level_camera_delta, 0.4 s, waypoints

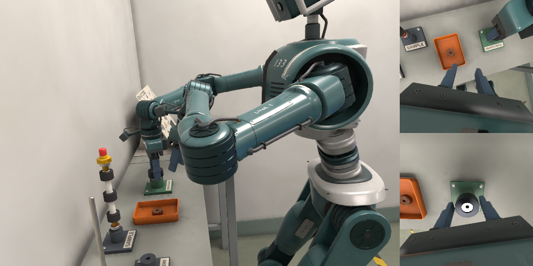R -174 384 949, -1 100 -1, -30 0 96, 59. L -85 305 812, -34 93 17, 43 0 90, 42. Base. Camera 441, -2 26 96, 100 8 0

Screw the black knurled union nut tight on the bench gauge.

R500500500500500500462 B500500500
